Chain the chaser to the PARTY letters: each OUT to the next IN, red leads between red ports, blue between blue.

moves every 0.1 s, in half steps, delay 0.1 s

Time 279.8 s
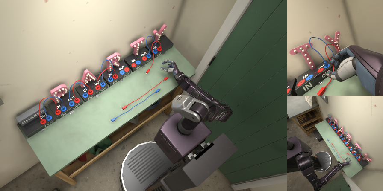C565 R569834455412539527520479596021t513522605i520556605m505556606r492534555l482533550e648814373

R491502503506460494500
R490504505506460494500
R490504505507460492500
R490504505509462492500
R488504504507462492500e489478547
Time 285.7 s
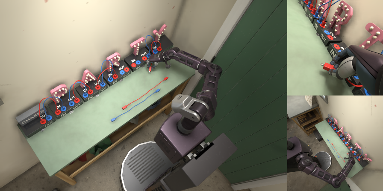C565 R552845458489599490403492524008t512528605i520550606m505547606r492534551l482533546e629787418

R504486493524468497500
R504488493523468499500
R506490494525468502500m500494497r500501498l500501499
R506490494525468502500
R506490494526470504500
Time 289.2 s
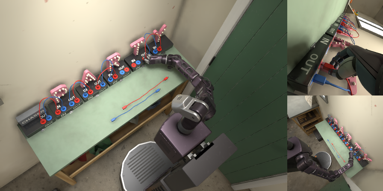C565 R544841475439534571422488439008t512528605i520550606m505547605r492536547l482535543e622811405

R499520497501510498500t502516495
R501528498501516498500t502517494i498491497m500493496
R500532500499518497500t502519493i498490497m500492496
R502534501497516497500t503519492i498489496m500491495
Rt503519493
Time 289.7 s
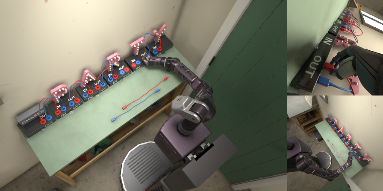C565 R543843475447533578416488447007t511530604i520550606m505548605r492536547l482535543e622813402

hold
hold
Re492512491
hold
Re486520485
R502516501499500497500t503516494i499491497m500492497r499500501
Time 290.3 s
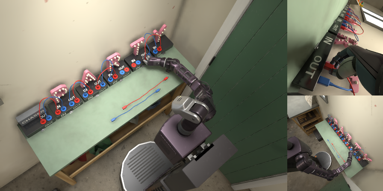C565 R544843475447532579415488448007t511530604i520551606m505549605r492536547l482535543e621815401

R501502498t502506498i499497499m500498499l501499503
R501498498t501495500i500503499m500505500r500499505l501497504
R499496497501500498500t501492500i500505499m500507500r501497505l500499504
R507492485501504498500t501492500i500504499m500507500r500499506
R520484465499508497500t500495500i500503500m500504500l500500501
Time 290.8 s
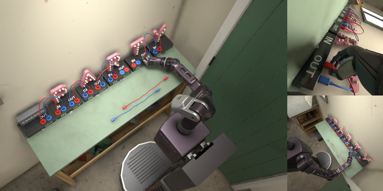C565 R544843475448533579415489448017t512525604i520555605m505554605r492533552l482533547e623816399

R530480453495518496500t500499500i500501500m500501500l500500501
R530478449491528495500r500500501l500500501
R513480454491530497500l500500501
R510486463491526497500
R514490477492526499500l501500501
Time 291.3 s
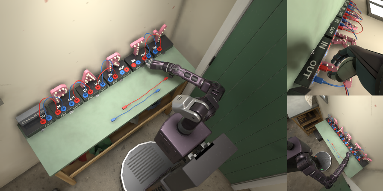C565 R550839465464539585407489465022t513522604i520557605m505557605r492534555l482533549e640797405

R521496482491528497500
R516498478487532496500
R514496477485536495500
R511496478484538497500
R511496480486538498500
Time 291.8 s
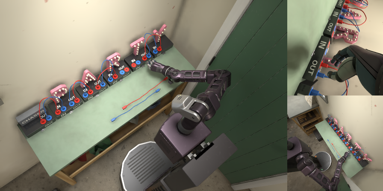C565 R555837460488548587401489492022t513523604i520557605m505557605r492534555l482533550e641788410

R510496482485538499500
R510496482485538499500
R510496482485538501500
R510496482484538503500
R512496483484538503500
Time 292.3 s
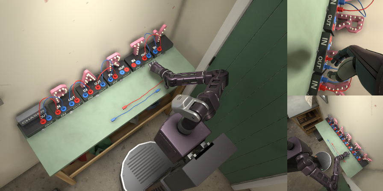C565 R558837456514559580404490525022t513523604i520557605m505557605r492534555l482533550e637791411

R514498482484536505500e484510505
R515498480483536507500e485508506
R518498478482536509500
R518500477480534510500
R511500474479526512500e492488510
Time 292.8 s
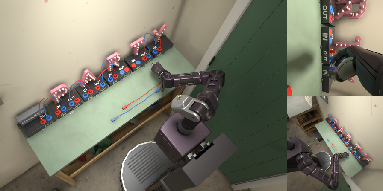C565 R563837451532571563416491554022t513523604i520557605m505557605r492534555l482533550e634793412

R502500475484516511500e487448534
R513500485489514509500e486418544
R522502490489514507500e496430530
R523504489489512507500
R521506480484512511500
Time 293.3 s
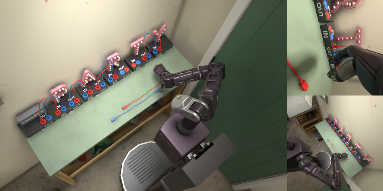C565 R567838446534581548426491567022t513523604i520557605m505557605r492534555l482533550e633781418

R526510473477514518500
R527518469475516524500
R526528473477520524500
R517524480484516518500
R508514490491508510500
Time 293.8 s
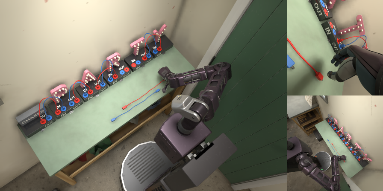C565 R573843440525592529437493577022t513523604i520557605m505557605r492534555l482533550e640778415

hold
hold
hold
R508520509
R515540518
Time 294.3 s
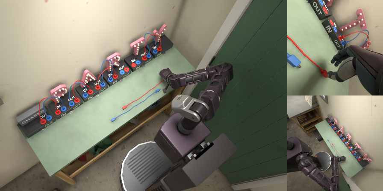C565 R573844439523594526439493579022t513523604i520557605m505557605r492534555l482533550e641778414

R517552520500498500500
R510548514
R504538508
R501528503
R500516500
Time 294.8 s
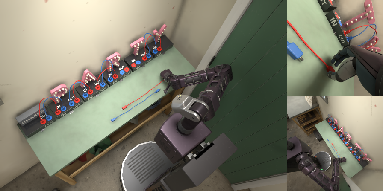C565 R576855443523594526438493578022t513523604i520557605m505557605r492534555l482533550e640782414

hold
hold
Ri500501500
Rt501505499i500498500m500498499r500500499
Rt501511497i499495499m500495498r500500498l500500498
R498502499t502517495i499492498m500492497r500500497
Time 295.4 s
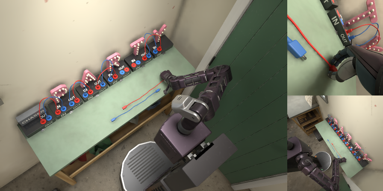C565 R576856443523594526438493578018t513525604i520557605m505555604r492534555l482533550e640782414

Rt502514495i499492498m500493498l500500498
R499500497t501510497m500493498r500500498l500500498
Rt500509497i500494499r500500498
Rt499510497m500492498r500500498l501501498
Rt500511496i499494498r500500498
